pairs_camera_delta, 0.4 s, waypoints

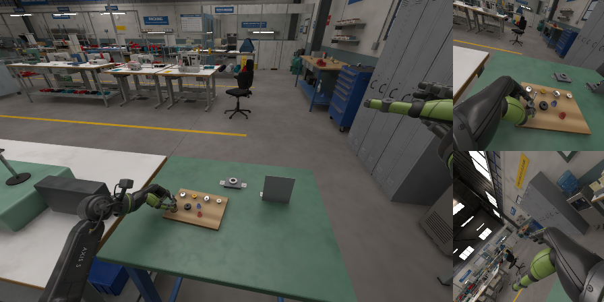R 293 -92 307, -32 -53 78, 94 -27 21, 96, tips 15 -12 123, 21 106 124, 4 106 125, -13 107 122, -28 104 102. L -187 181 631, 76 51 40, 8 53 -84, 5, tips 15 -33 124, 16 -61 125, 6 -45 63, -10 -43 56, -22 -42 51. Base. Camera 537, 0 -84 -54

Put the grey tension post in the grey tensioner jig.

R: position x=+0 y=+0 z=-1 | L: position x=+46 y=-42 z=+17 rotation rx=-0.1 ry=+0.0 rz=+0.0 grip=-5 thumb thumb_x=+1 thumb_y=-10 thumb_z=-3 index index_x=+1 index_y=+9 index_z=-3 middle middle_x=+0 middle_y=+0 middle_z=+0 ring ring_x=+0 ring_y=+0 ring_z=+0 little little_x=+0 little_y=+0 little_z=+0 | base forward=+0 left=+0 turn_left=+0.0
